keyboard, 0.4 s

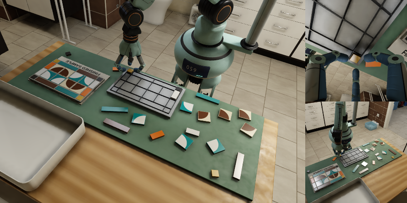R -45 623 787, 0 100 0, -91 -1 42, 40, tips 0 -28 133, 25 14 133, -25 14 132. Base. Camera 1516, 7 72 69, 100 -9 0

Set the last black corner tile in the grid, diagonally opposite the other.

> a41 r4 w16 e5 x1
